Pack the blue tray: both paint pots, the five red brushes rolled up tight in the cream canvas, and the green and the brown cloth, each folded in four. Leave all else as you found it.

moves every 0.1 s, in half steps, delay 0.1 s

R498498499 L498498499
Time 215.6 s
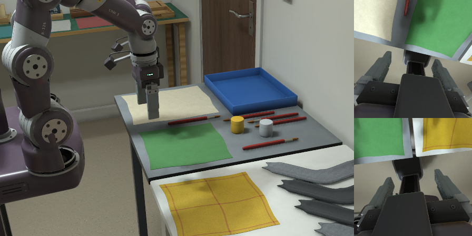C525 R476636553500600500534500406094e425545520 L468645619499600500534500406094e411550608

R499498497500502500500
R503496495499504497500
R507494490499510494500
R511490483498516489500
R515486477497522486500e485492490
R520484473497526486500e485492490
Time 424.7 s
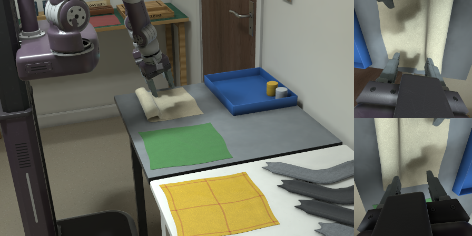C525 R481669664521596517582474551060e448549638 L472669695527596496404527500062e452544697

R526504507490482501500 L527506510508516505500
R531510511491492506500 L532510514505506510500
R533512512491500511503 L534514517503498514500
R531514511492502512500 L531514518500494514500
R528510511493502510500e545500527 L527512513500494512500e508520513
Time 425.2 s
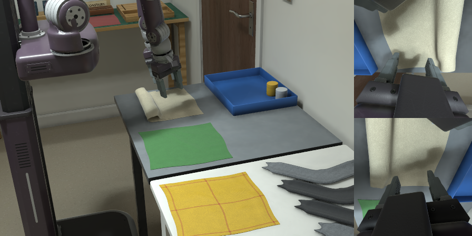C525 R489672666513599510579484559063e465548649 L481672698517599499402517507062e456547699

R519508508496502507500 L518508509501496510500
R509502504 L507504504
Le518498502
hold
hold
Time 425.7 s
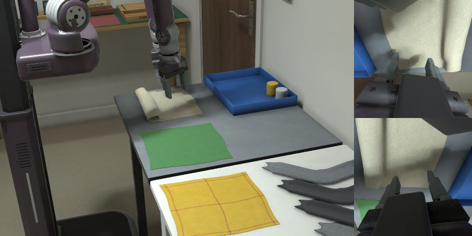C525 R492673667510599508580487559063e471548653 L483673700512599500401512505062e457549700

hold
Le516494501
L498498499
Le523492501
Le523492501
Le525496502
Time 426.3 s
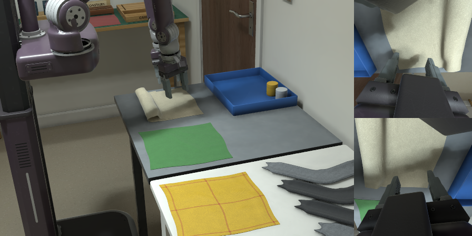C525 R492673667510599508580487559063e471548653 L483673700513599499401513505062e457549700

Le525496502
Le525496502
Le525496502
Le525496502
R497500498498500499500 Le525496502
Le525496502
R498500499499500502500e500504500 L499500502
R512504503497502505500 L512506508501496506500
R528510509492504512500 L529512514500494512503
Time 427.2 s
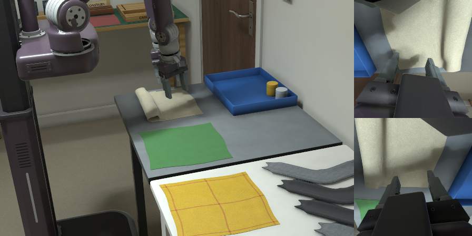C525 R492673667510599507580488559063e473548654 L483673700512599500401512505062e458550700

R534520510488504514500e506542494 L536518518501492517500e546524513
R537518512486506517500e492550490 L535516516501492517500e540526512
R535518513485514516500e503544502 L520518510501486510500
R530512498481526514500 L509512504501480503500
R531504485481534504500e505522503 L503510502500478500500
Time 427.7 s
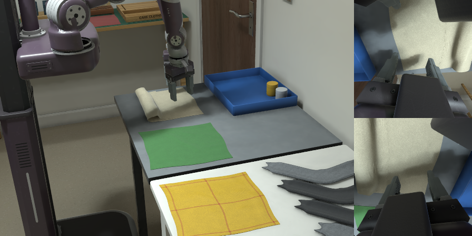C525 R497679672500600507584496555063e477555655 L491678704500600500400500495065e464556703

R515512491491534499500e507520504 L502514501500478500500
R502514501501528498500e504516505 L503514499500478500500
R503510502501524498500e503512502 L503510499500480500500
R500508500500518500500 L500508500499486497500
R498506499500512500500e502508501 L500504500499490497500
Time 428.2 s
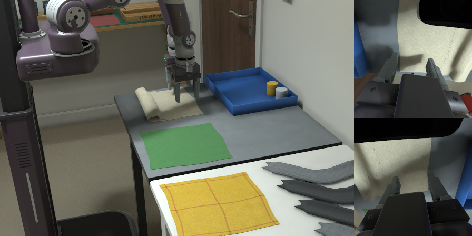C525 R501681670500600500595500530063e479559656 L492682704500600500403500476065e466559703

hold
hold
hold
R498500499 L497502501
R498504499 L496506499500500500497
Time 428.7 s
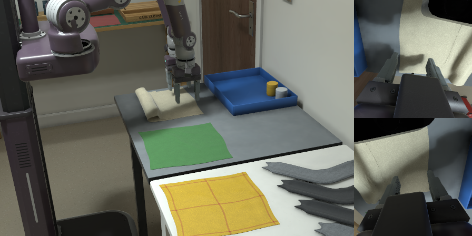C525 R501682670500600500596500527063e479559656 L492682704501600500404501473065e466560703

R498512499 L494510498
R498516499500500500497 L492516497501500503500
R497518501500500500497 L492518497
R496518499 L492518497
R498514499 L492512497
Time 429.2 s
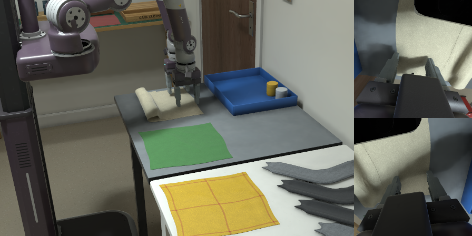C525 R501687670500600500596500527060e480563657 L491687704499600500404499473062e467564703

R498508499 L494508498
hold
hold
hold
L498500499
R498502499 L498502499
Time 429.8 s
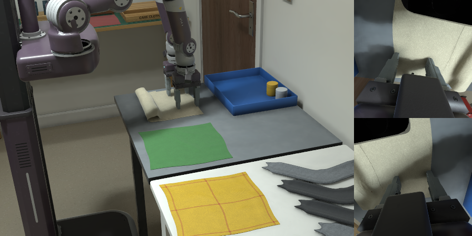C525 R501688670500600500596500527060e480565657 L490688704499600500404499473062e467565703

L498502499
R498504499 L498502499
L498504499
R500502500 L497504501
R500502500
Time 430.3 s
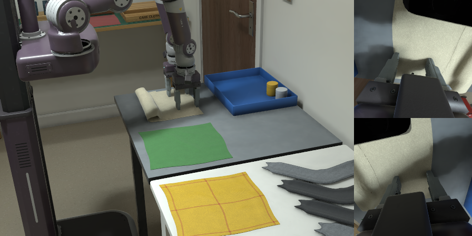C525 R501689670500600500596500527060e480565657 L490689704500600500404500473062e467565703

L498504499499500502500
R497502501499500502496 L497504501499500502495
R496502499 L494504498
R494504498500500500494 L491504499500500500495
R492502497 L489504498
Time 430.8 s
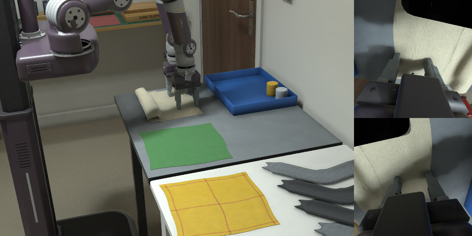C525 R501689670500600500596500527052e480565657 L490689704500600500404500473052e467565703

R491502496501498503495 L489504498499500502496
R491502496 L489504498
R491502496500500500495 L489502498502500501495
R491504496 L489504498
R491502496499500502495 L489504498499500502495
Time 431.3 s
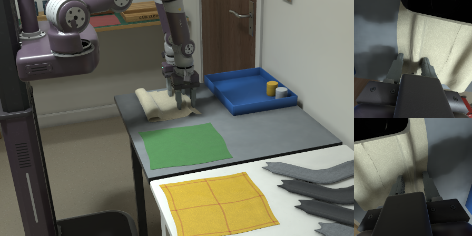C525 R499689670500600500596500527042e480565657 L489689703500600500404500473043e467565702

R491502496 L489504498499500502500
R492504497500500500496 L489502498500500500495
R491504496 L488504497
R488502497499500502495 L489504498499500502495
L489504498
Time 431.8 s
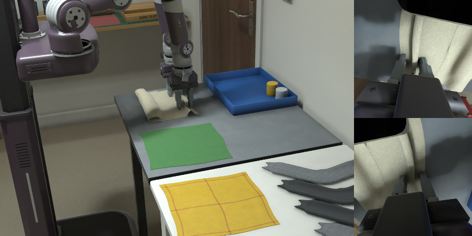C525 R498689669500600500596500527029e479565658 L487689703500600500404500473028e467564702

R492504497500500500495 L491504499500500500496
R491504496 L489504498
R489502495499500502495 L489504498501500503495
R491502496 L489504498
R492502497500500500495 L489504498500500500495
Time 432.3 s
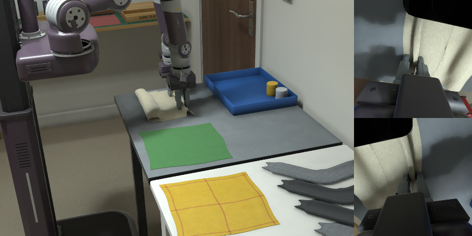C525 R496689669500600500596500527019e479564658 L486689702499600500404499473020e466564702

R491504496 L489504498
R491504496499500502496 L488504500499500502495
R491502496 L488504500
R492502497499500502497 L489502498499498502497
R491504496 L489504498
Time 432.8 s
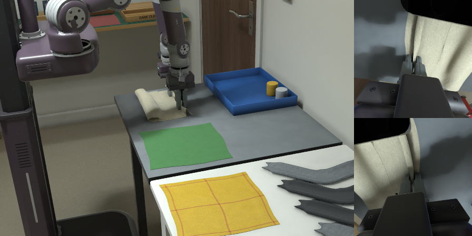C525 R495689669500600500596500527005e479564658 L485688702499600499404499473004e466564702

R491504496500500500495 L489504498502500501495
R491502496 L489504498
R492502495 L491504499
R495504497
hold
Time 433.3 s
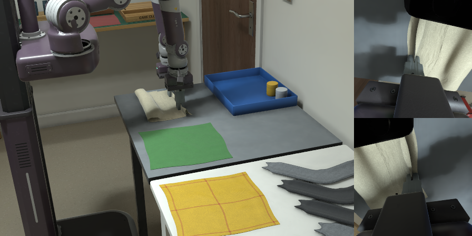C525 R494689668500600500596500527002e479563658 L484688702500600500404500473002e466563701

hold
R497502498
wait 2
R498500499 L496502499
R500498500 L497498501
R504492501 L502492501
R509486501 L508486503
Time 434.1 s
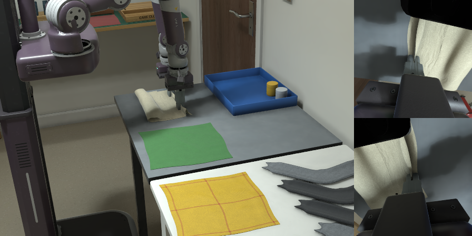C525 R494688669500600500596500527002e479563658 L484688702499600500404499473002e466563701

R512480503 L511482505
R514478504 L512480503
R514478504 L514480504
R513480502 L514480504
R511480502 L511480502
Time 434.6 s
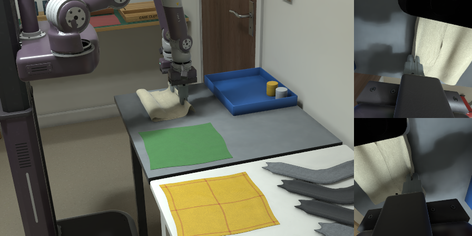C525 R498683669500600500596500527002e478560657 L488683703499600500404499473002e465560702

R506480502 L506480502
R500480500 L500480500
R494480498 L494480498
R488480497 L488480497
R483480494 L483480496
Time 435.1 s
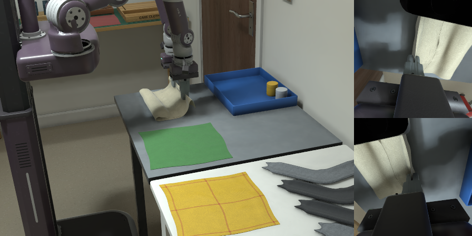C525 R498678670500600500596500527002e477555656 L488678703499600500404499473002e464555702

R481482492 L482480495
R480482494 L480482494
R480482494 L480482494500500500500
R480480494 L482482495
R481480492 L482480495
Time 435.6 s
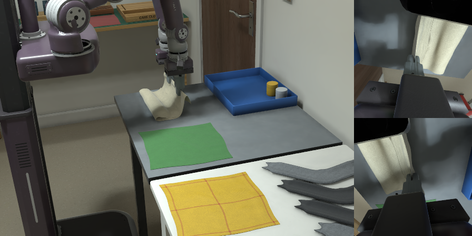C525 R494674668500600500596500527002e475550656 L483674702499600500404499473002e461550701

R483480494 L482480495
R482480495 L482480495
R482480495 L482480495
R484480495 L482480495
R484480495 L482478495
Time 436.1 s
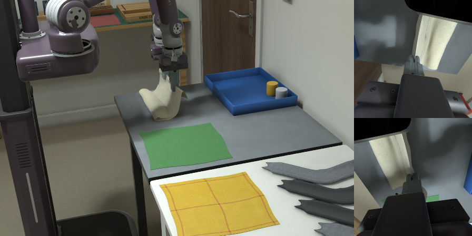C525 R489669667500600500596500527002e472544655 L479669700499600500404499473002e458545700

R484480495 L483480496
R486482496 L488482497
R491488496 L491488496
R493492496 L494492498
hold
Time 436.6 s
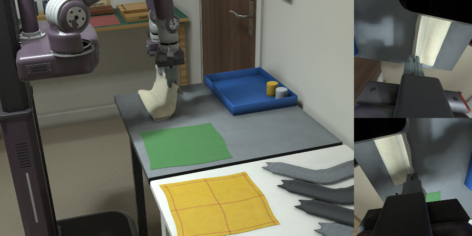C525 R487665666500600500596500527002e470541654 L476665700499600500404499473002e456541700

hold
R498498499 L497498501
hold
hold
hold
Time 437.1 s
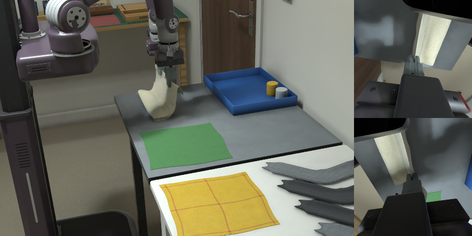C525 R487665666500600500596500527002e470540654 L476665700499600500404499473002e456541700

hold
R497498498
R494496498 L496496499
R492494497 L491494496
R488494497 L488494497
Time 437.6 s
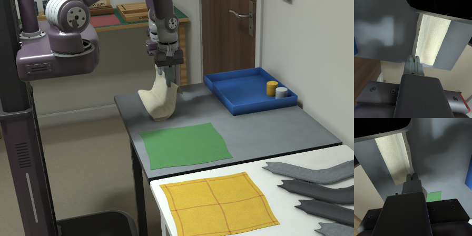C525 R486665666500600500596500527002e469540654 L475665699499600500404499473002e456540699

R486492496 L486492496
R486492496 L484492495499500497500
R486492496 L483492496
R483492496 L483492496
R483490496 L484490495
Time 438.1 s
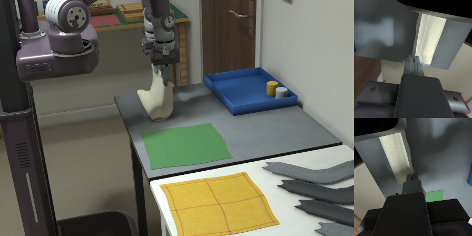C525 R482663665500600500596500527002e467538654 L472663698501600500404501473002e454538699

R484490495 L483490494
R484492495 L484490495
R484492495 L483492496
R484490495 L483492496
R484490495 L486492496
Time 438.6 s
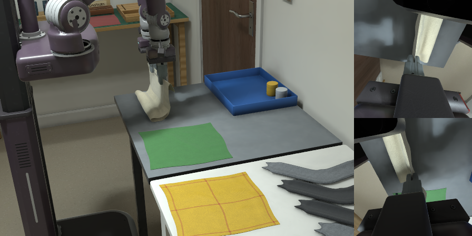C525 R479661664500600500596500527002e465535654 L468661697501600500404500473002e452535698

R484492495 L486492496
R486494496 L486492496
R489496498 L489494498
R494496498 L493496500
L496498499
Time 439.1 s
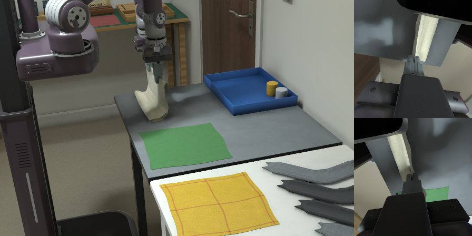C525 R476660663500600500596500527002e464534654 L466660697500600500404500473002e450534697

hold
hold
hold
hold
hold
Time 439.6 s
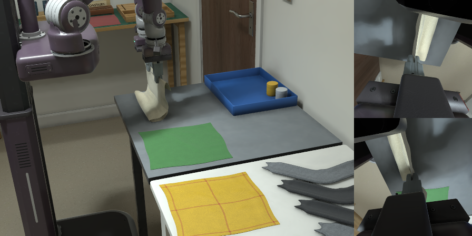C525 R476660663500600500596500527002e464534654 L466660697500600500404500473002e450534697

R496498499501500498500 L496498499
R494498498 L494498498
R491496496 L491496496501500498500
R487496494501500498500 L488496497
R484494495501500496500 L486494496501500498500
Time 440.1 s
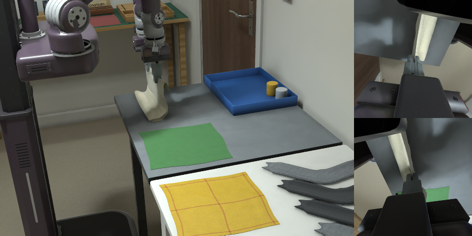C525 R475659663501600501596499527002e463533654 L464659696501600500404501473002e449533697

R484494495 L483494496501500498500
R482494495499500497500 L482494495502498497500
R482496495501502496500 L482496495
R482494495 L482494495502500497500
R481496492499500494500 L480496494
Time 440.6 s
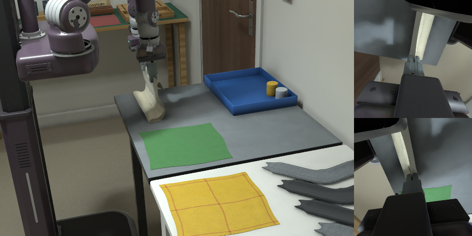C525 R471658662502600502596497526002e461531654 L460658695503600501404503472002e444532696

R481498492 L480496494502500497500
R481498492498500492500 L482496495
R482498495 L482496495501500498500
R483498494499500494500 L482498495499500497500
R482500495 L482500495501500496500
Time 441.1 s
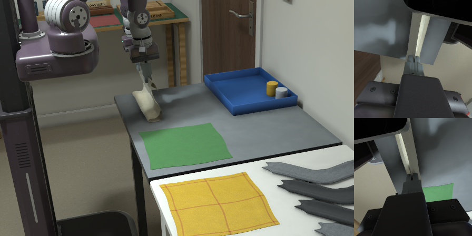C525 R466658661506600502596493527002e457531655 L456658694506600502404506473002e436532695

R480498494501500498500 L482498495
R481498492501500496500 L480498494501500498500
R483500494 L480500494501500498500
R482500495 L482500495
R482500495501500498500 L482500495499500497500
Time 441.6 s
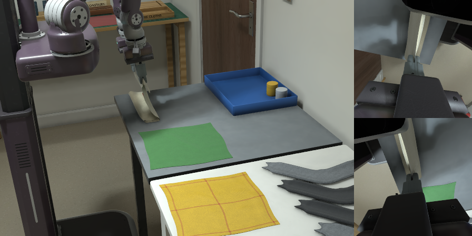C525 R462658660509600503596491527002e455531657 L451658692508600503404508473002e428533695

R484500495e383528379 L482500495499500497500
R486500496499500497500 L485500497502500497500
R486500496499500497500 L489498498
R489500495e453504455 L492498497
Re393522371
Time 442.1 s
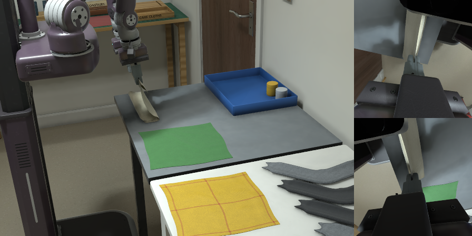C525 R459658659511599503596489527002e451531656 L449658692510599503404510473002e422534695

Re410520389
Re432516418
R498500499500500500500e438520424
Re436520422
Re436520422
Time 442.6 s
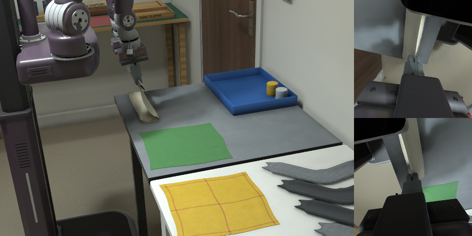C525 R459658659510599503596489527002e448531652 L448658692510599503404510473002e422534695

Re436520422
hold
hold
hold
hold
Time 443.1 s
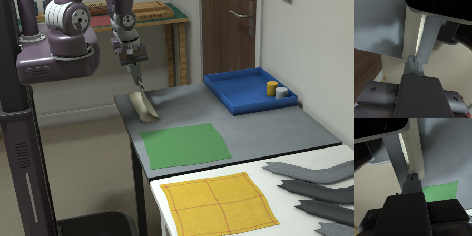C525 R459658659511599503596489527002e448531652 L448658692510599503404510473002e422534695

hold
hold
hold
hold
hold
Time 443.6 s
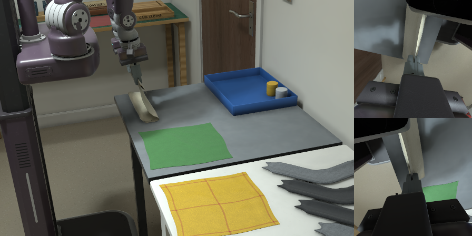C525 R459658659511599503596489527002e448531652 L448658692510599503404510473002e422534695

hold
hold
R503500499499500502500 L502500501499500502500
R506498502499500504500 L506498502498500503500
R512498503497500508500 L512496503498502506500
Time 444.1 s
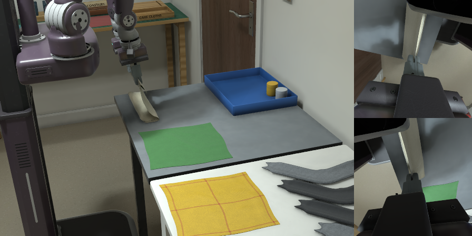C525 R459658659509600503596491527002e449531652 L449658692508600502404509473002e425534695

R518498505496500509500 L517498504498502511500
R521500504498500511500 L520500506498500511500
R523498505499500509500 L524500506497500508500
R522498507498500506500 L524500506498500506500e575494501
R523502505 L526502507
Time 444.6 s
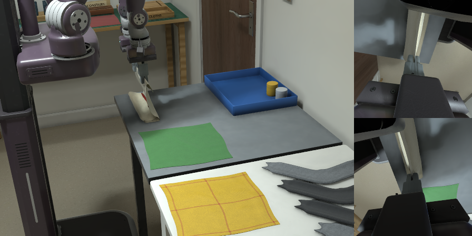C525 R465658660501600501596499527002e457531654 L454658693500600500404500473002e444531694

R529502507 L531500508
R529502507 L531500508
R529500507e504508486 L531500508
R529502507e502514487 L532500506
R529504507e501514491 L532500506e514506512
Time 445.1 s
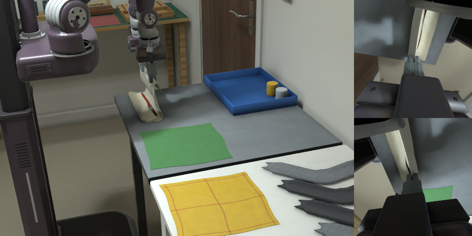C525 R473659663500600502596499527002e462532653 L462659695500600500404500473002e450533696

R530504505e499508497 L533502507498500499500e518506512
R531504508e513514499 L531506508
R528508509e517516499 L529508507
R528510509e516518501 L528508509
R526510507e516518501 L528510509
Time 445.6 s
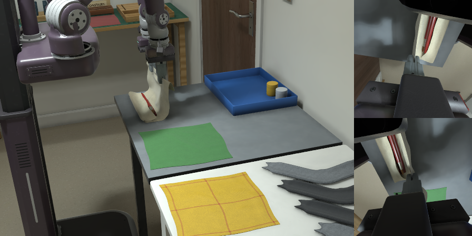C525 R481661665500600500596499527002e464536652 L470661698500600500404500473002e454536698

R526510507e516518501 L526510507
R526510507e516518501 L527510506
R526510507e516520501 L527512506
R528510509e516520501 L526512507
R528510509e516520501 L526510507
